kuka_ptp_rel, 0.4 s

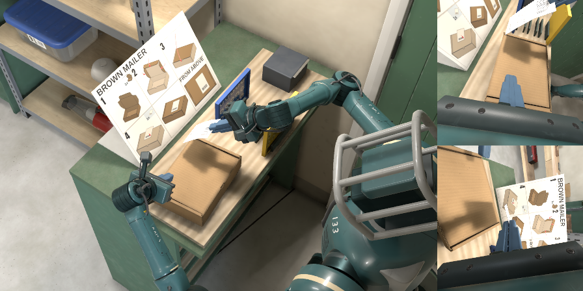R joints 84 34 -65 115 -134 82 -26, 544 -63 211, 78 24 -57, 58 5 81, 0. L joints 66 27 -36 72 -86 89 -49, 581 107 142, 7 -77 -64, -99 -10 1, 0. Torso joints 315. Base. Camera 4 696 1393, 34 -49 -81, -82 -57 0

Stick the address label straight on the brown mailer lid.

R: PTP_REL {A1 -2.25, A2 -7.59, A3 -4.80, A4 -0.67, A5 -7.41, A6 1.95, A7 6.35}
